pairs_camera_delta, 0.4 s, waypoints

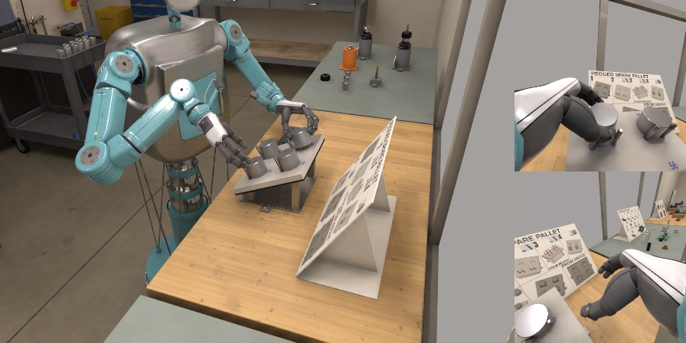R -35 -49 1097, 73 56 40, 6 53 -85, 72, tips 15 3 124, 21 91 125, 4 91 125. L 129 -118 1281, 9 90 -42, -88 27 39, 50, tips 15 -15 124, 21 -79 125, 4 -81 125. Base. Camera 1620, -3 -84 -53

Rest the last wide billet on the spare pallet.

R: position x=+0 y=+0 z=+0 rotation rx=+0.0 ry=+0.0 rz=+0.1 grip=-1 thumb thumb_x=+0 thumb_y=+0 thumb_z=+0 index index_x=+0 index_y=+0 index_z=+0 middle middle_x=+0 middle_y=+0 middle_z=+0 | L: position x=+0 y=+4 z=+3 rotation rx=-0.1 ry=+0.3 rz=-0.1 grip=-14 thumb thumb_x=+2 thumb_y=-19 thumb_z=-3 index index_x=-1 index_y=+12 index_z=-2 middle middle_x=+0 middle_y=+6 middle_z=-1 | base forward=+0 left=+0 turn_left=+0.0
